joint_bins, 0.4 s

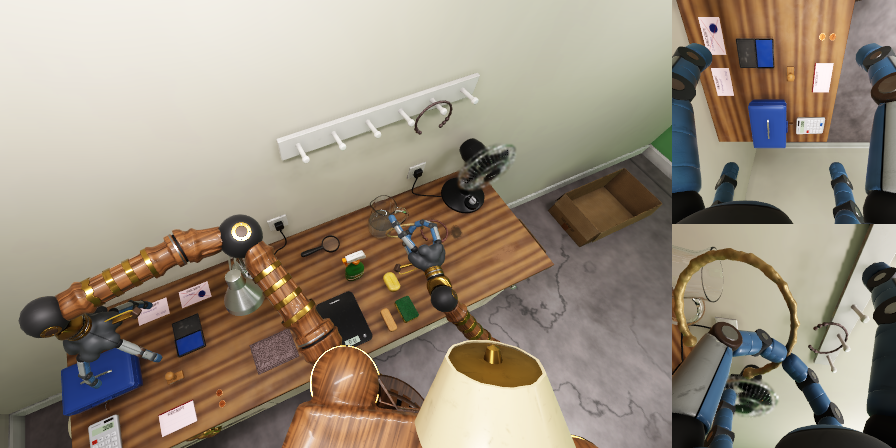R joints 21 33 -73 124 -15 -54 78, 676 199 1270, 83 56 -1, 35 -49 80, 0, tips 0 -10 162, 116 0 177, 1 10 162, -115 0 177. L joints 54 112 82 91 -112 -97 -58, -32 850 1377, 0 0 -100, 0 -100 0, 195, tips 0 110 179, 110 0 179, 0 -110 179, -110 0 179. Torso joints 445. Camera 23 233 2357, 44 18 -88, 36 -93 -1

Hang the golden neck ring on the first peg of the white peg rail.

67 149 170 118 136 105 186 0 128 128 128 128 128 128 128 128 128 128 128 128 128 128 128 128 128 128 128 255 128 128 128 128 128 128 128 128 128 128 128 128 128
